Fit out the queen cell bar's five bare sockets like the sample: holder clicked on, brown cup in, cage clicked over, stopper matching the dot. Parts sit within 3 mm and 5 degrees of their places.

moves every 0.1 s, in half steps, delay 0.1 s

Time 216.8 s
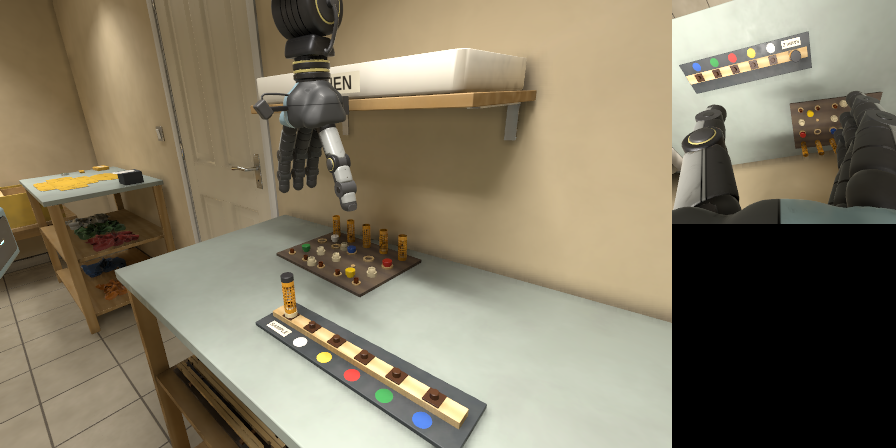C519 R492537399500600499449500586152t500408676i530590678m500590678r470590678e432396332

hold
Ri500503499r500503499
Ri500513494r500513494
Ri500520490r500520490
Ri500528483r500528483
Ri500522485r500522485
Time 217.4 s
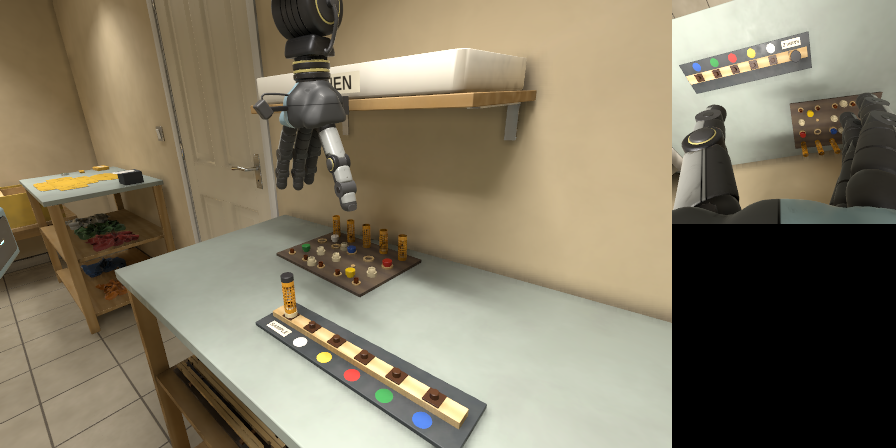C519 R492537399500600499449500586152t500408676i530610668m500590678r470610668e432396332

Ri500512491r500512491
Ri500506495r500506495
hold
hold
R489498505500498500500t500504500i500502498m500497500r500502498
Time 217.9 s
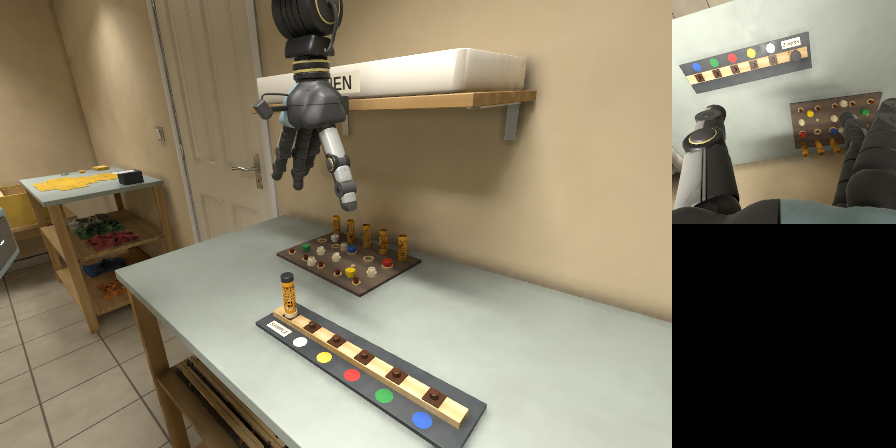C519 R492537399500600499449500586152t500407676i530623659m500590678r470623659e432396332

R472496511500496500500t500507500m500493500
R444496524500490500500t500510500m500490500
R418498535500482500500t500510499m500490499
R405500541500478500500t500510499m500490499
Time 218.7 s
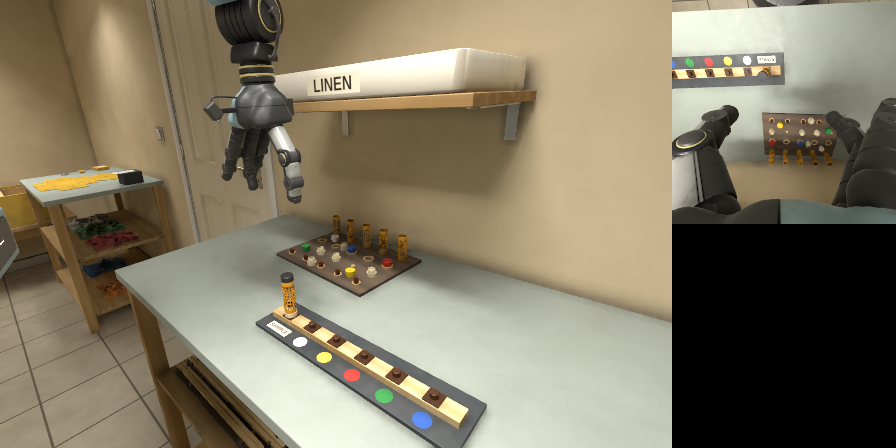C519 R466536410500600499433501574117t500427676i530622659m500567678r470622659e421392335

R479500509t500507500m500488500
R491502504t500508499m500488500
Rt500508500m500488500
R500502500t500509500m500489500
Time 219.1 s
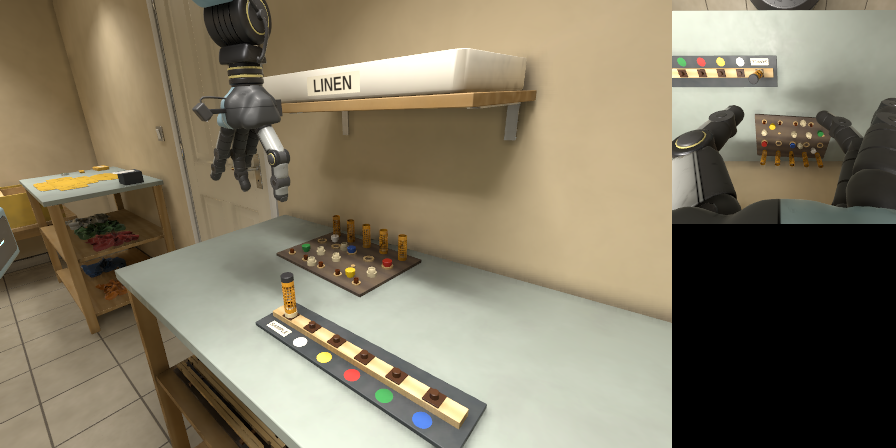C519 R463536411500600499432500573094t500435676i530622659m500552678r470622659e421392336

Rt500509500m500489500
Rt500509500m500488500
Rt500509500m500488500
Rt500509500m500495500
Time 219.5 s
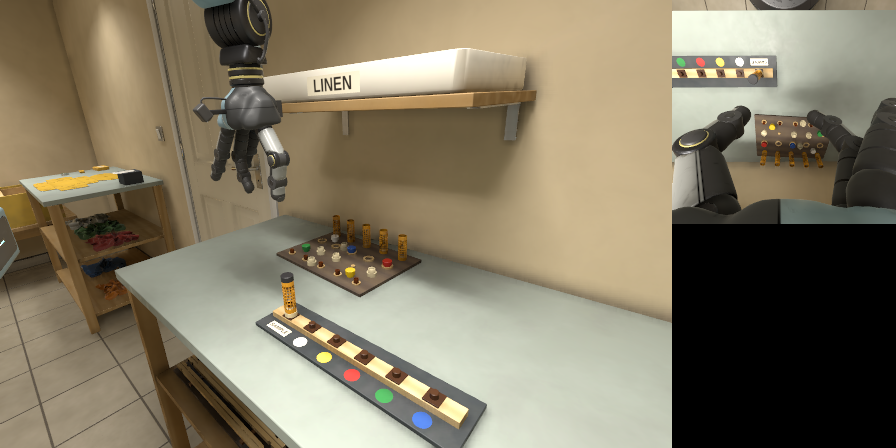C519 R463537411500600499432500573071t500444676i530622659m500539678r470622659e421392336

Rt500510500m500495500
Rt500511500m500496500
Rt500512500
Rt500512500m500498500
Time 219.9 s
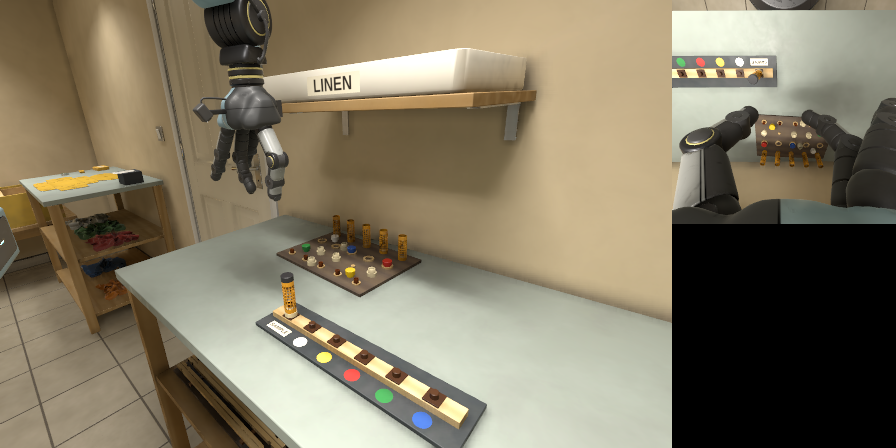C519 R463537411500600499432500573054t500456676i530622659m500534678r470622659e421392336

R500498500t500507498i500501499m500488497r500501499
Rt500501500i500502498m500499500r500502498e495506496
Rt500502500m500502501e491510494
Rt500502500i500504496r500504496e488514493
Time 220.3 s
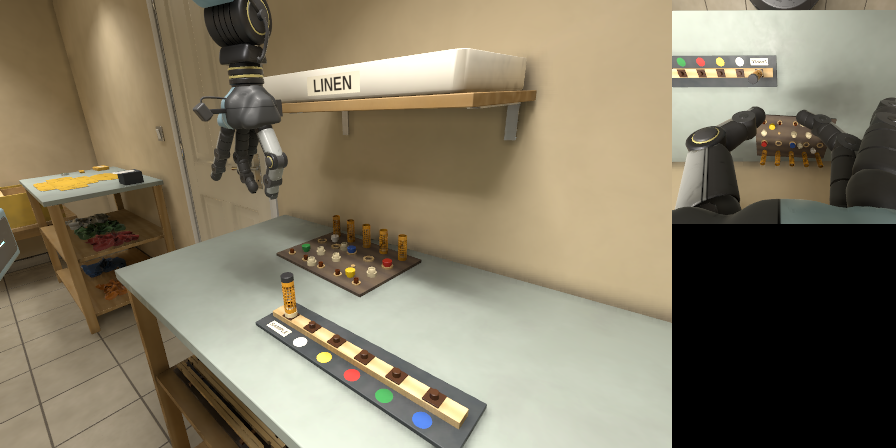C519 R463537412500600500432500573045t500462676i530621660m500530678r470621660e420393335

Rt500503500e487514494
Rm500501500e486516493
Rr500505496e483520492
R500498500i500503497r500503497e480522491
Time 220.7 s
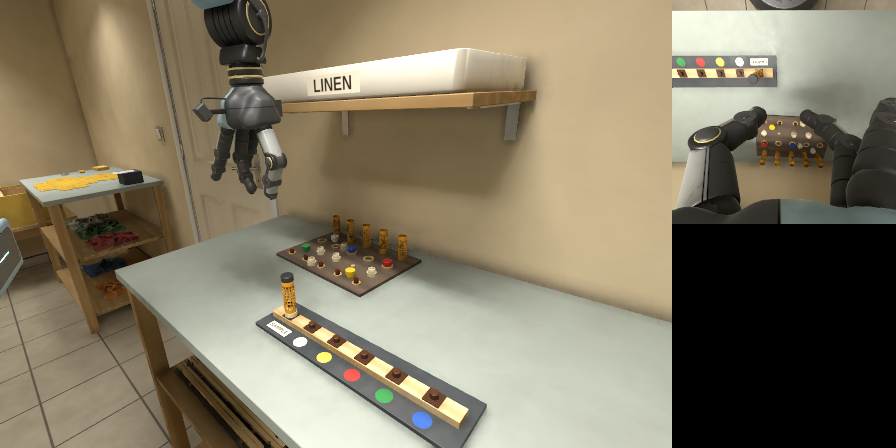C519 R463536412500600500432500573045t500464676i530622660m500533678r470622659e417396334

Re479524490
Re479526490
Re477530491
Ri500503497e475532490
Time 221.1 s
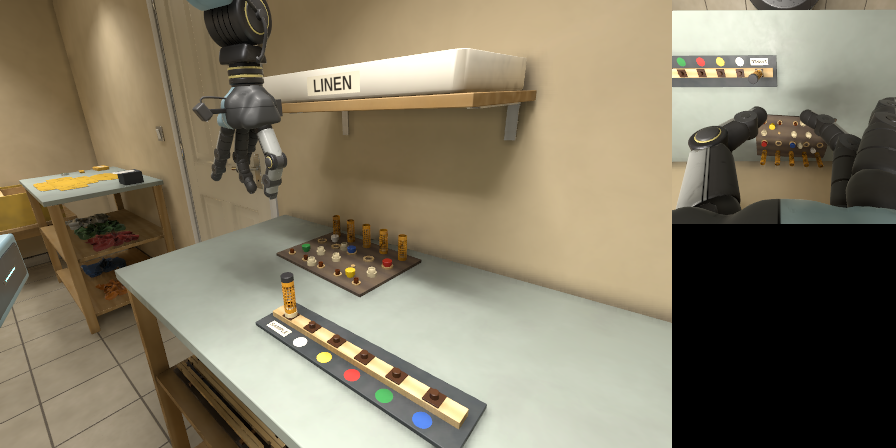C519 R463536412500600500432500573045t500464676i530621661m500533678r470624657e413401332

Re475534490
Re475536490
Ri500503497e475536490
Re476538492
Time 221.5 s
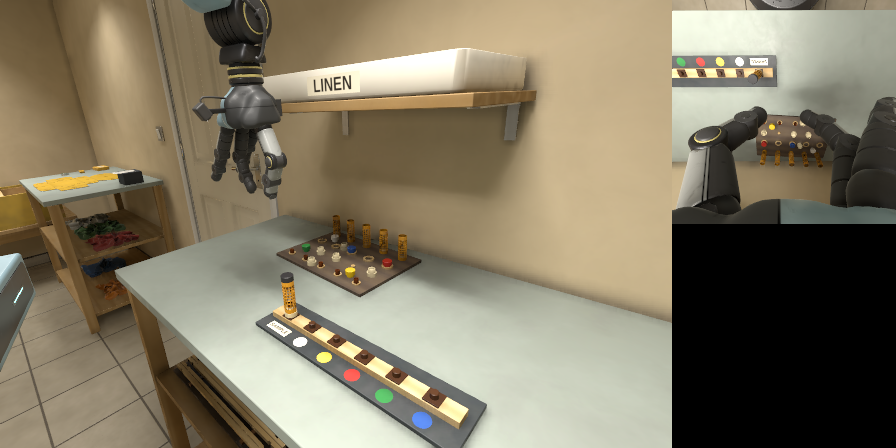C519 R463536412500600500432500573045t500465676i530619662m500533678r470625657e407408330

R500498500i500503497e476538492
Ri500503497e476538492
Ri500506494e477538494
Re480538494
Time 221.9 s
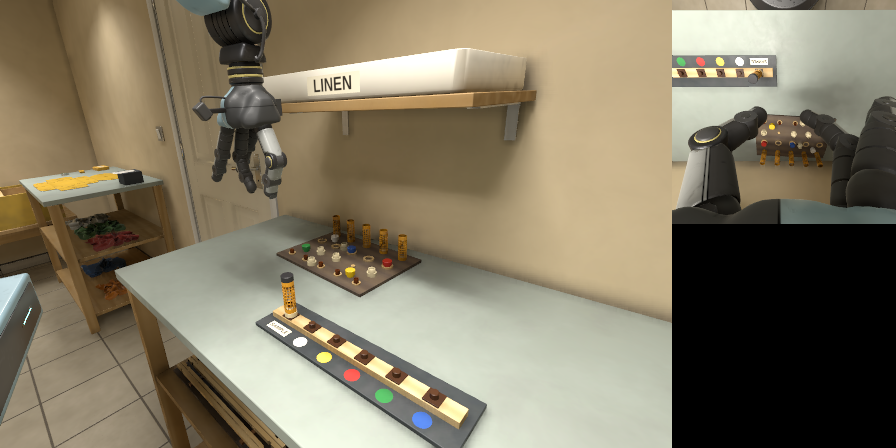C519 R463536412500600500432500573045t500465676i530618663m500533678r470625657e402416328

Re480538494
R501500497e480540494
Re480540494
Re482540495
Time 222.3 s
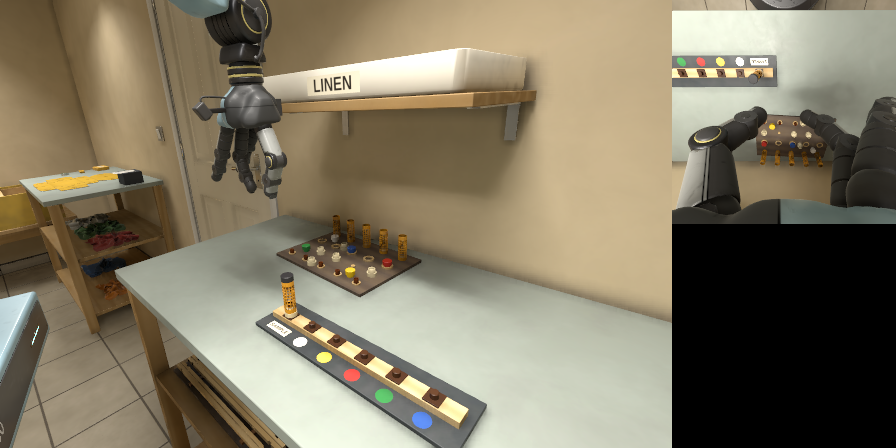C519 R463536411500600500432500573045t500465676i530619662m500533678r470625657e398424327

Re483540497
Re483542497
Re485542495
Re486542497
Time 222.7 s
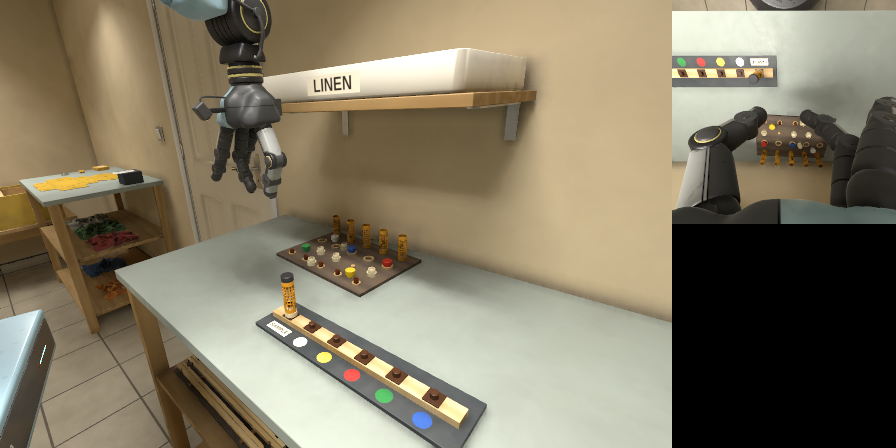C519 R463536411500600500432500573045t500465676i530619662m500533678r470625657e394432326

Re486542497
Re487542499
Re489542498
R500502500e492536498
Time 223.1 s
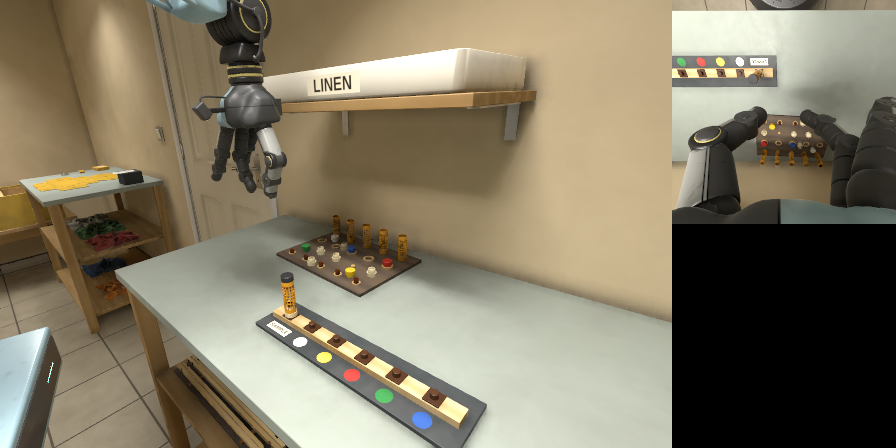C519 R463536411500600500432500573045t500465676i530619662m500533678r470625657e391440326

Re494530499
Re496524498
Re497522499
hold
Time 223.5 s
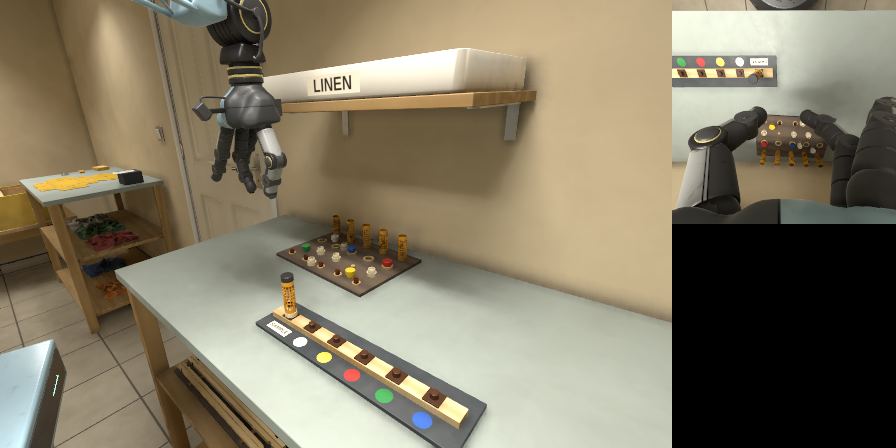C519 R463536411500600499432500573045t500465676i530619662m500533678r470625657e390446325

Re497514499
R500502500
hold
hold
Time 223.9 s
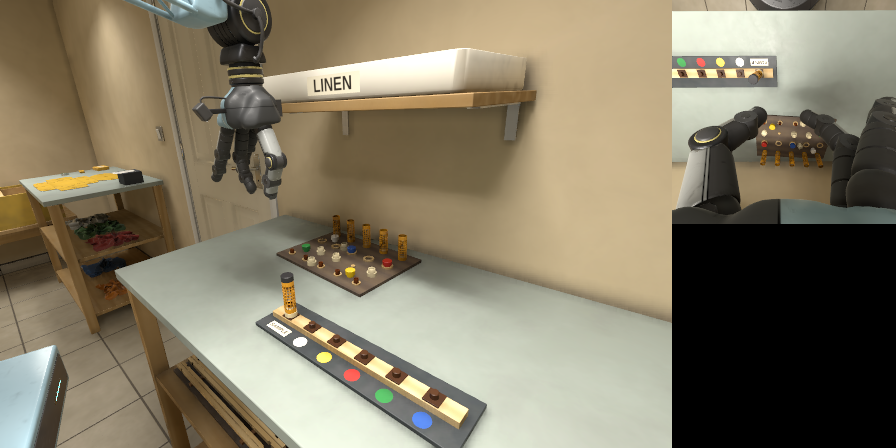C519 R463536412500600499432500573045t500465676i530619662m500533678r470625657e390448325

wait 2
Re497506499
hold
Re497512499
R502498499
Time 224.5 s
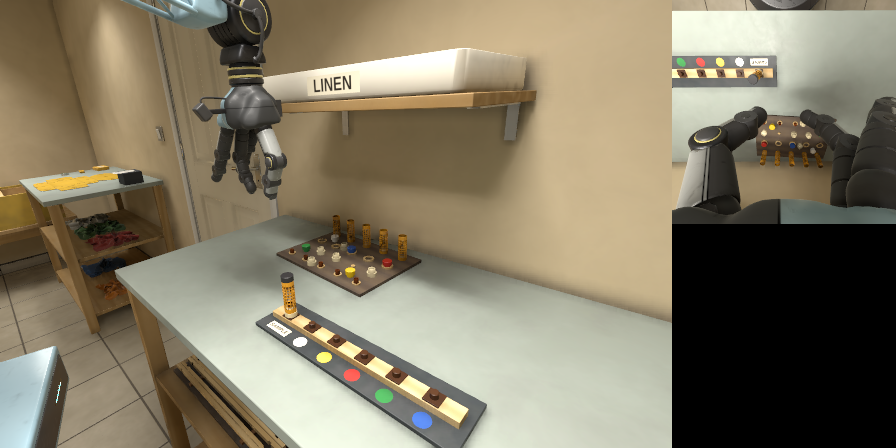C519 R463537412500600499432500573045t500465676i530619662m500533678r470625657e390449325

Re497518499
R500498500e496520498
Re494526499
Re496526501
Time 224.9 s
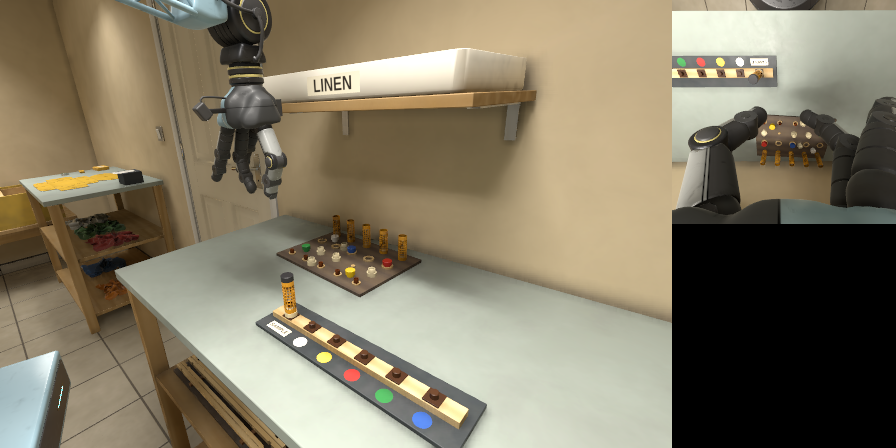C519 R463536412500600499432500573045t500465676i530619662m500533678r470625657e389452325

Re497530499
Re497532499
Re497534499
Re497538499
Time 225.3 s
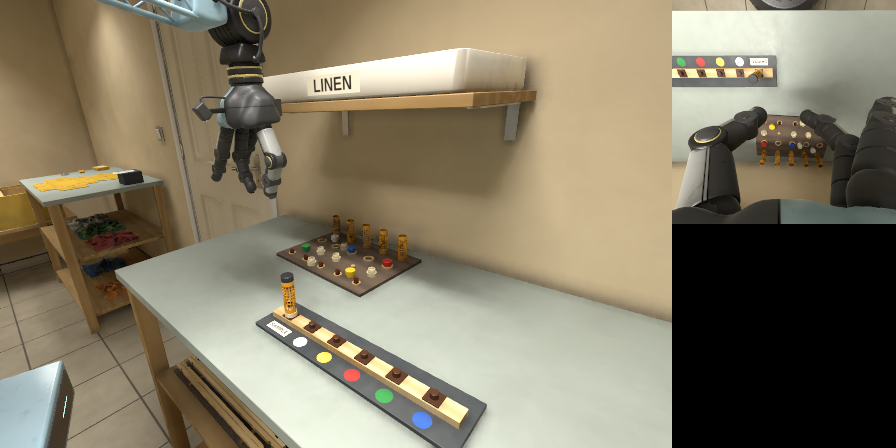C519 R463536412500600499432500573045t500465676i530619662m500533678r470625657e388459325

Re499542498
Re500544500
Re500544500
R500498500e500544500
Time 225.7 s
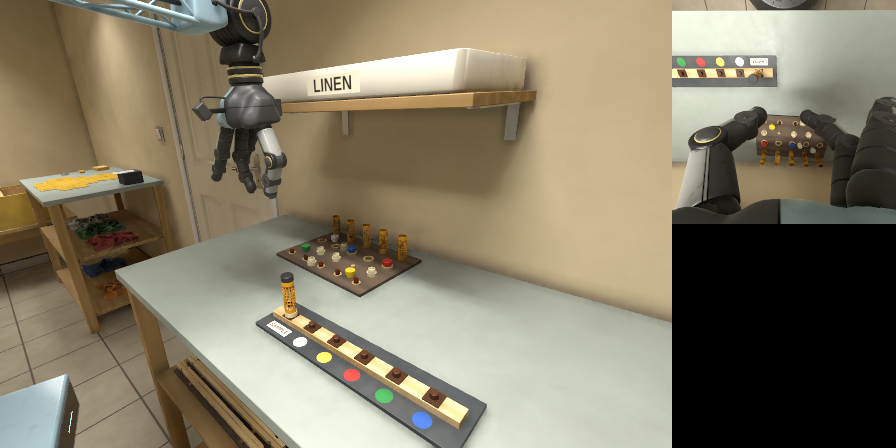C519 R463536412500600500432500573045t500465676i530619662m500533678r470625657e388467325

Re503544501
Re504544499
Re506544501
Re506544501
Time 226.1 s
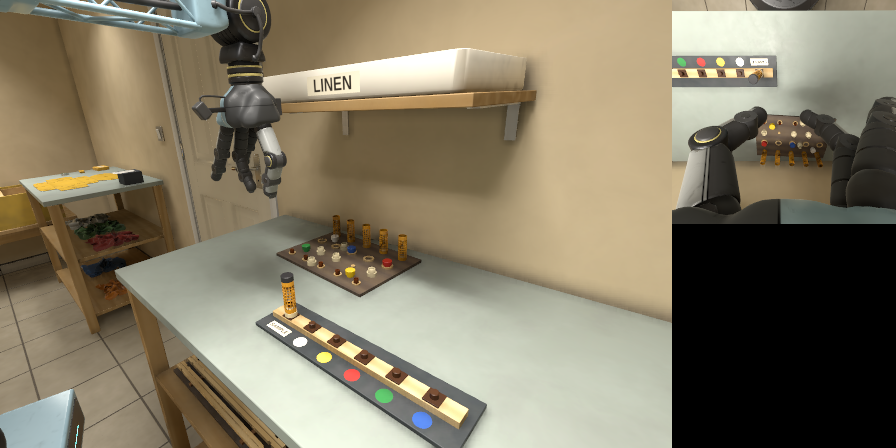C519 R463536411500600500432500573045t500465676i530619662m500533678r470625657e388476325

Re507544503
Re508544502
Re508544502
Re508544502
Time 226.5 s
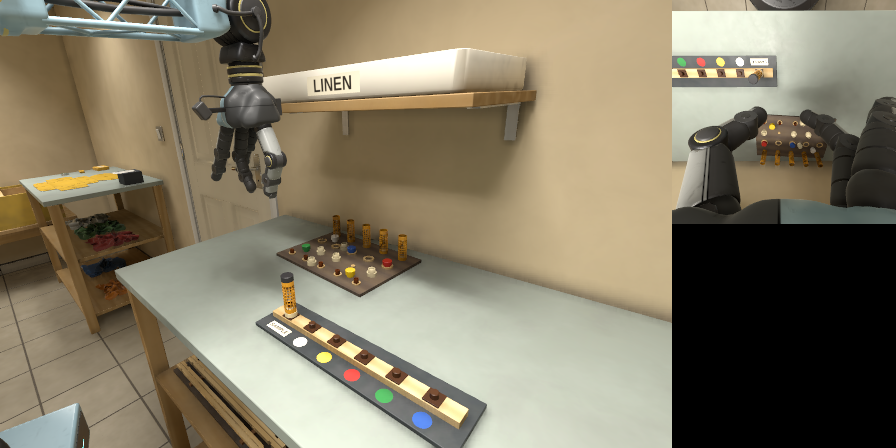C519 R463536412500600500432500573045t500465676i530619662m500533678r470625657e389485325

Re509544503
R499502498e511544502
Re512546504
Re515548505
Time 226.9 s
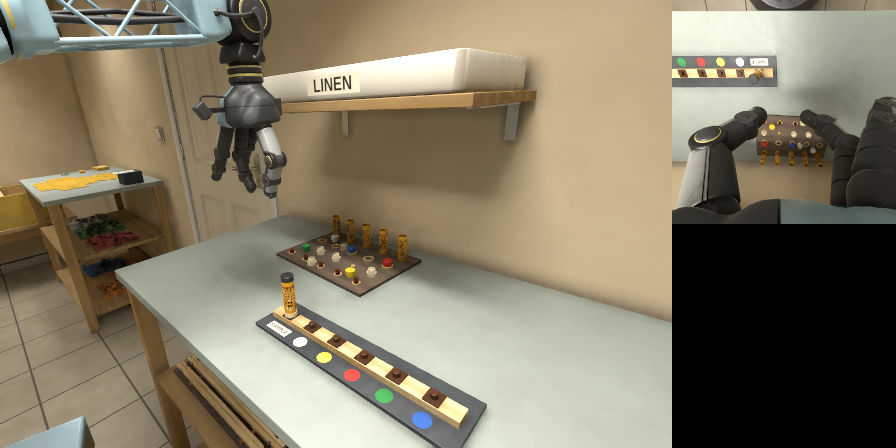C519 R463536411500600499432500573045t500465676i530619662m500533678r470625657e391494326

Re516548506
Re518548505
Re519548507
Re519548507
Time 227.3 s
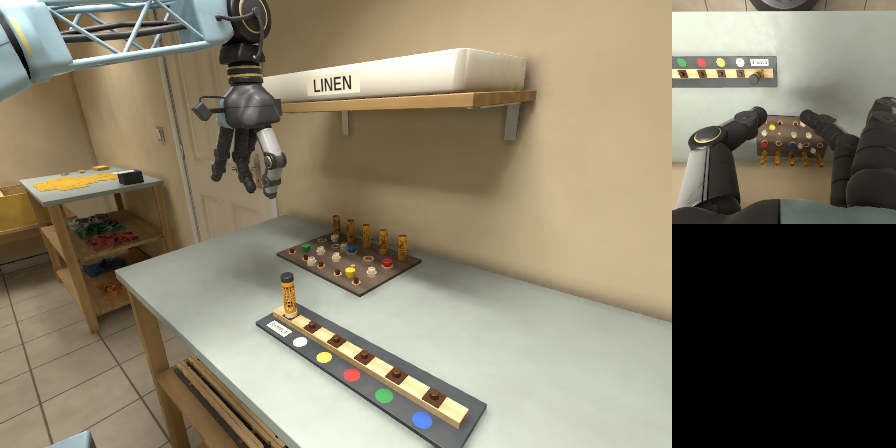C519 R463536411500600500432500573045t500465676i530619662m500533678r470625657e394504327

Re517542508
Re516536506
R502502499e513530506
Re513526506
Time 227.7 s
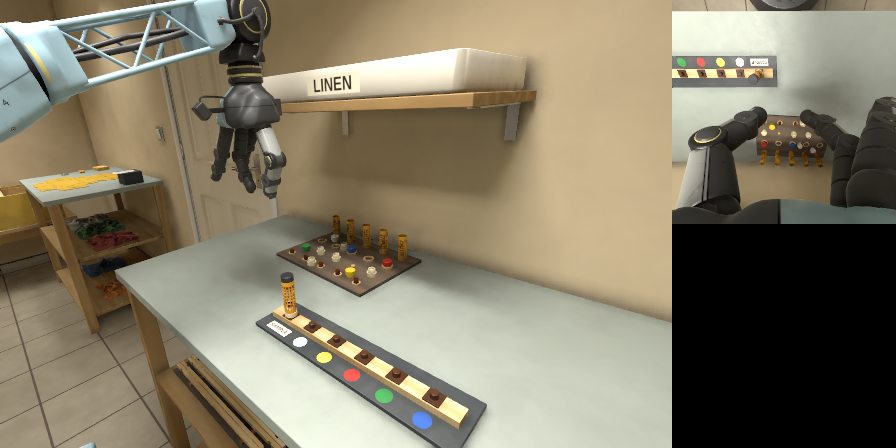C519 R463536411500600499432500573045t500465676i530619662m500533678r470625657e397511328

Re510522505
hold
Re508514505
R500502500
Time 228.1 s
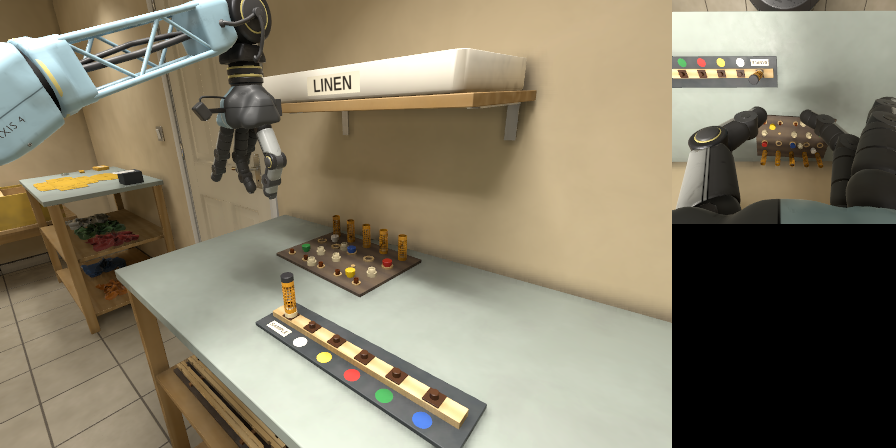C519 R463536411500600499432500573045t500465676i530619662m500533678r470625657e399515329

hold
hold
hold
R506518501m500499500
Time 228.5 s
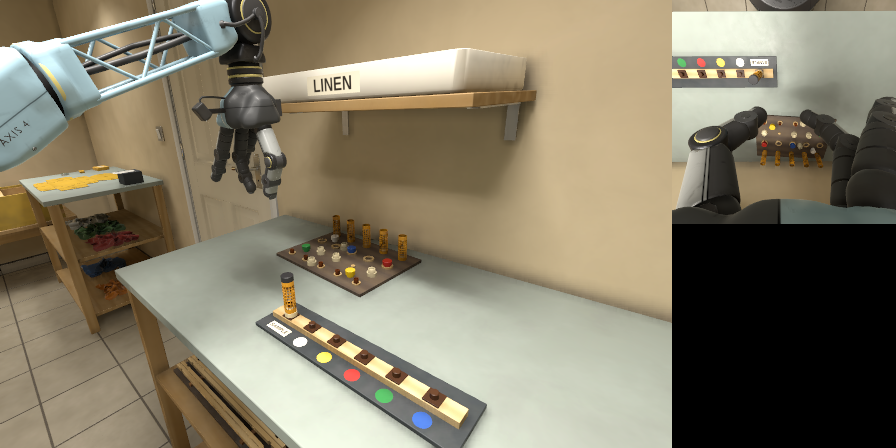C519 R463536411500600499432500573045t500465676i530619662m500533678r470625657e399516329

R512538500500504500500t500501500m500497499
R519568500503510498500t500505499i500504497m500491498r500496503
R524586501505516497500t500501500i500506495m500499500r500501500
R532600501507520496500t500501500i500505496r500501499
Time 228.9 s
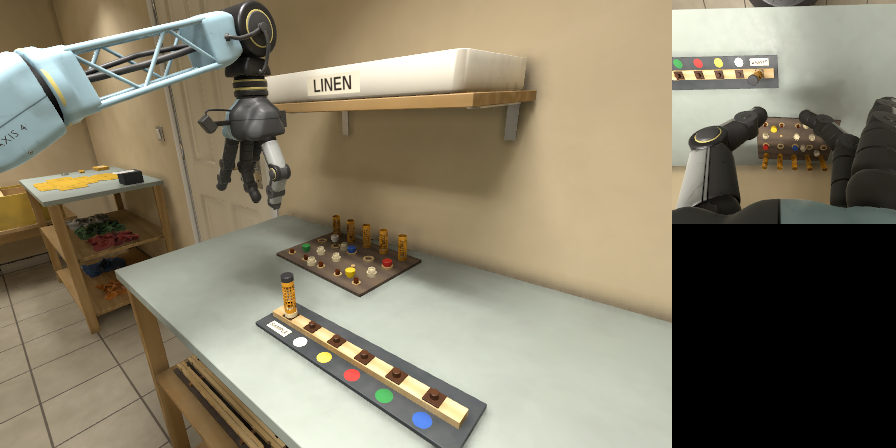C519 R466546412500600500435500576038t500466675i530620661m500528677r470623658e396515327

R539604501506522494500i500503497m500504501
R543602500506524494500
R550598503506524494500
R561594506506522494500
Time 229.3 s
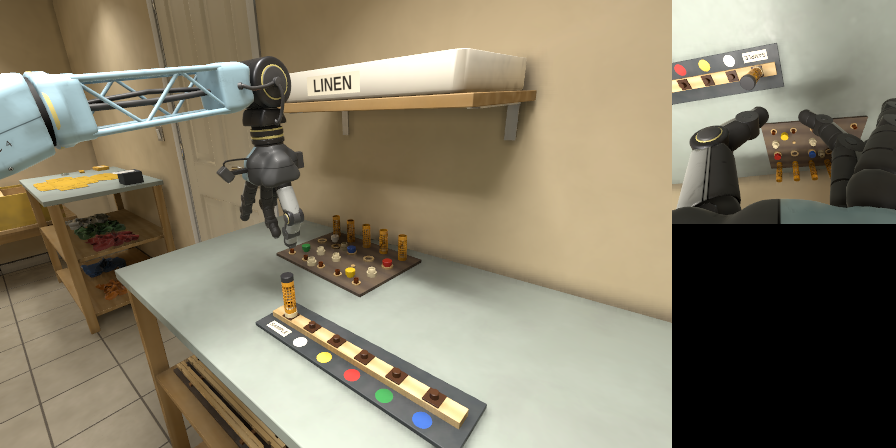C519 R474566412504600503448499585041t500467675i530624657m500531678r470624657e394514326

R571586506506522494500
R580578512506522494500
R589568519506524491500
R591558529506524491500
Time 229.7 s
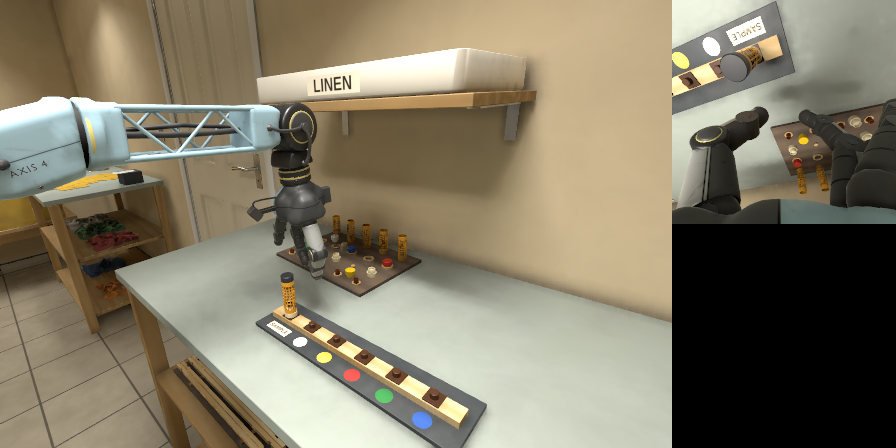C519 R491585414509599506464498593041t500467675i530625657m500531678r470625657e404517328

R593544540505524492500
R589528556505522492500e588536533
R584514570505520492500
R568500575503514493500
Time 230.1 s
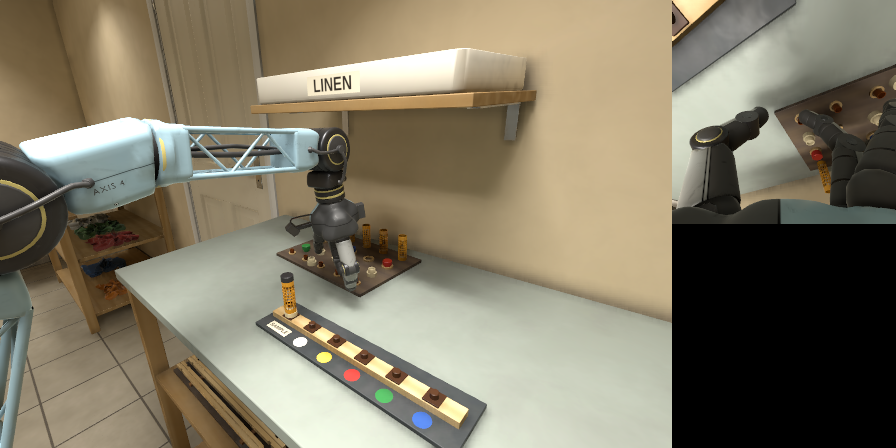C519 R507591423513599506478497597041t500467675i530625657m500531678r470625657e422523334

R553494578502508496500
R535492565
R525494548
R511496528
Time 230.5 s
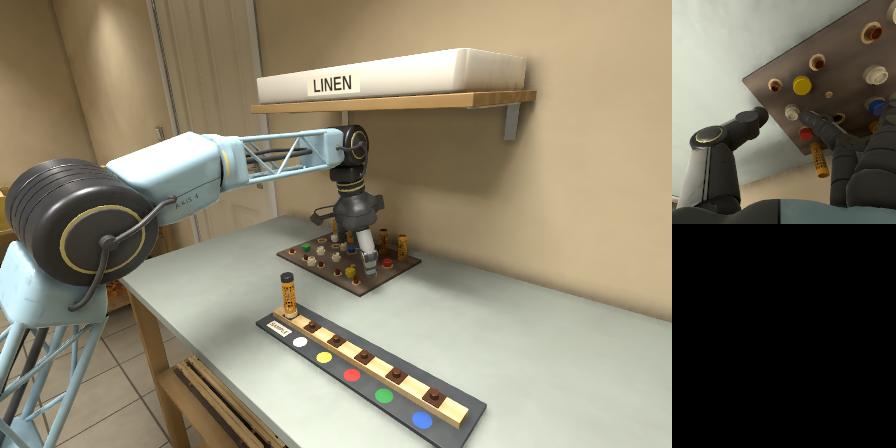C519 R517590437515599506483496598041t500467675i530625657m500531678r470625657e433531344

R507500514
hold
hold
hold
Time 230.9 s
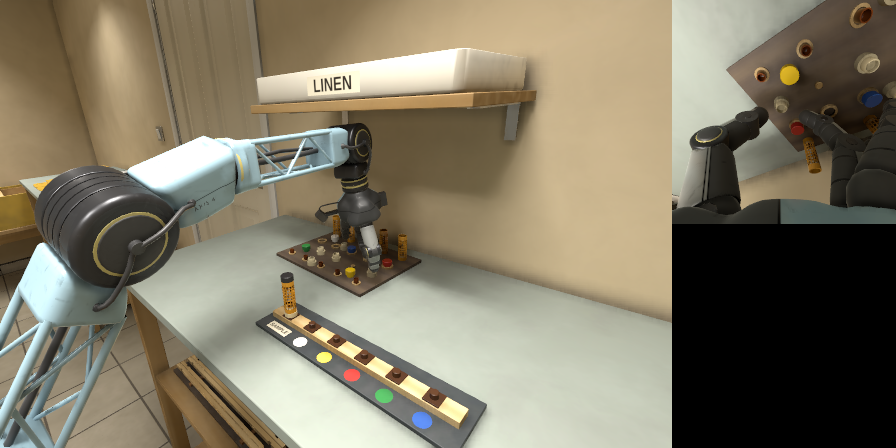C519 R518591439516599507483496598041t500467675i530625657m500531678r470625657e434532346

hold
hold
R503514501497500499500t500503500m500497500
R504528499494500499500t500502500m500495499r500500501
R504536499494500499500t500511497i500495504m500482494r500496504
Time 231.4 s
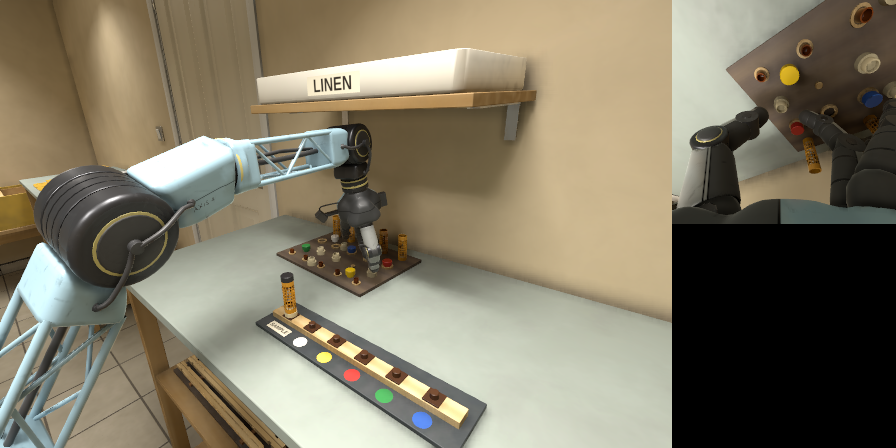C519 R518592439516599506483497598039t500468675i530625657m500530678r470625657e434532346

R502528499496500498500t500501500i500501500m500499500r500500501
R502518499497500499500t500505499i500499501m500494499r500499501
R500512500497500499500t500497502i500503498m500508503r500502498
hold
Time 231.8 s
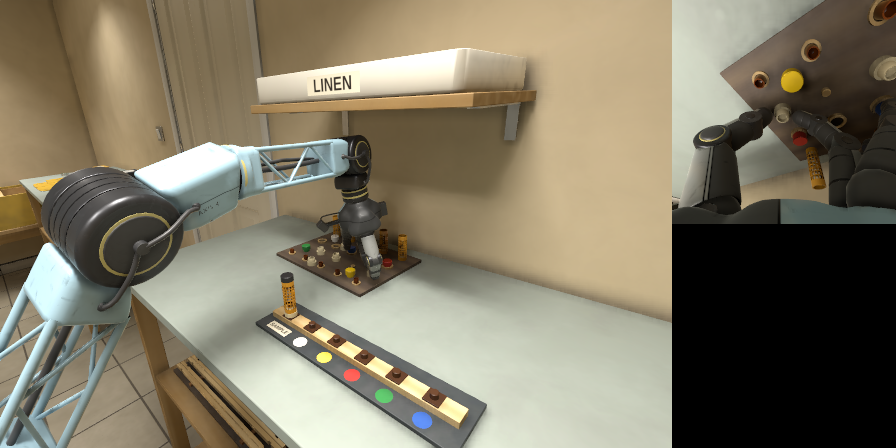C519 R519597439517599503483500598026t500473674i530624658m500522676r470622659e435533347

hold
Rr500503497
Rt500496501
Rm500502501
Rt500495502
Rr500504496
R502502499503500501500t500501501m500498500r500503497
R501500497508500502500t500504500m500495500
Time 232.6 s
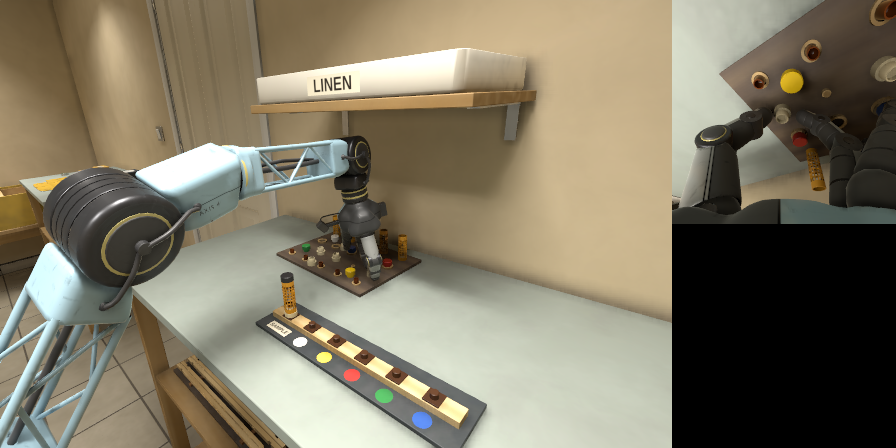C519 R519597439517598503483500598032t500472676i530625657m500527678r470622659e435533347

R501498497508500502500
R502498499506500501500t500505500m500495500r500503497
Rt500504500m500495500
R500500500t500504500m500495500
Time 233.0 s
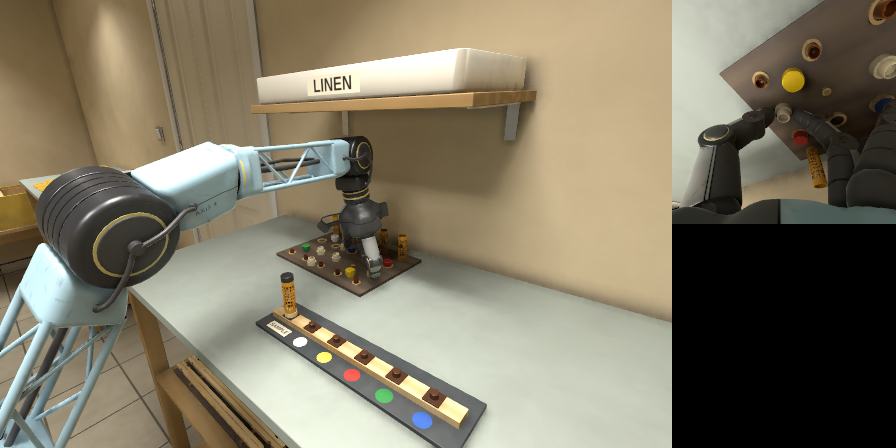C519 R519597439516598506483497598021t500476676i530625657m500521678r470621660e434532345

Rt500505500m500495500
Rm500499500
Rt500502499i500499501m500497498r500503497
Rt500503498i500496504m500494497r500499500
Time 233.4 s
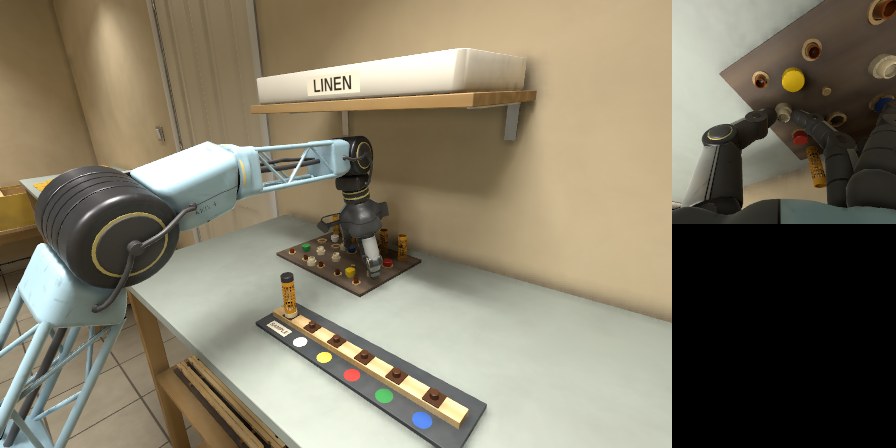C519 R519597439516598506483496598017t500479676i530625657m500519678r470621661e434532345

Ri500493506r500497502
Rt500504499i500492507m500493499r500497502
Ri500493505m500494499r500499501
R500498500i500495504
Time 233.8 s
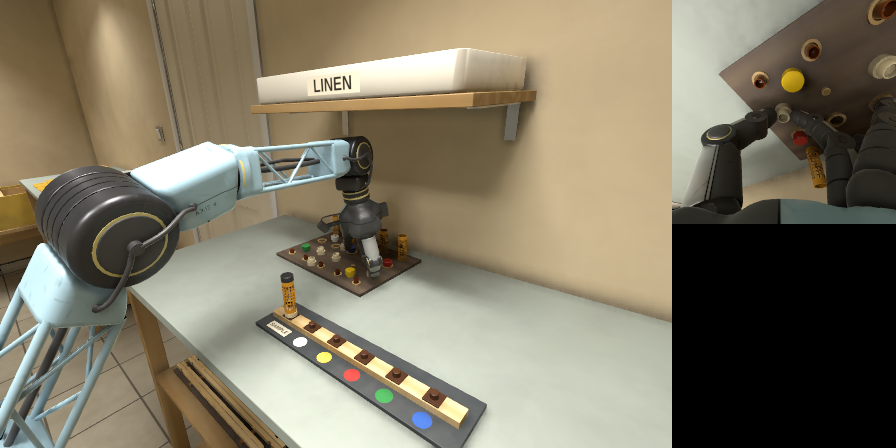C519 R519597439516598507483496598016t500479676i530615665m500518678r470612667e434532345

R499488498i500496503r500502498
R500478493i500495503
R504476473500506500500i500497502
R508484450500514500500i500497502r500496502
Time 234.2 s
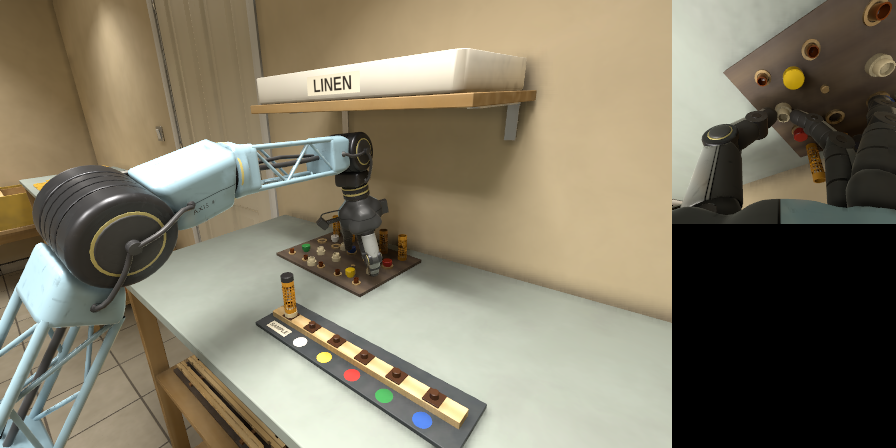C519 R519594437516598506484496599015t500479676i530611668m500518678r470613666e433531344

R508492421500522500500i500496502r500494504
R505496401500528500500i500497502r500493504
R499498393500530500500i500497502r500495503
R492496393500532500500i500497501
